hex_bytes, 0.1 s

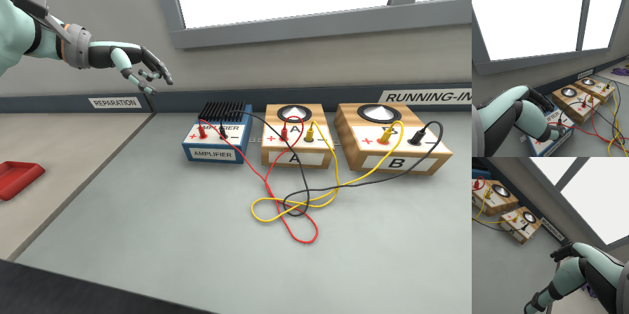R 426 100 39, 0 100 0, 32 0 95, 81, tips 13 -10 103, 18 89 104, 3 90 105. L -161 116 344, 63 71 -32, -45 0 -89, 19, tips 13 -17 105, 13 -61 105, 6 -37 62. Base. Head 20 25. Camera 360, -8 68 72, 99 11 0

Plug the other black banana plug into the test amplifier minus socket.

8008008008008008000008008008008008008008008008008018057F5800800800C32800800800800800800800800800800800800800800
